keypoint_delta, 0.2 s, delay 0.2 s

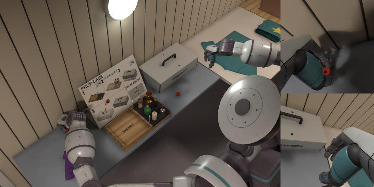R 452 1223 1276, 0 100 0, -17 0 99, 44, tips 21 26 154, 30 90 155, 6 90 154. L -433 1406 879, -2 100 1, 89 2 -46, 22, tips 21 -36 153, 30 -76 155, 5 -80 155. Base. Camera 2230, 0 77 64, 100 0 0

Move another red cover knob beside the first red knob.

R500500500500500495499500504t500499500i500501500 L515483493485500507517501491t501485496i499509497m501504498 B500500500
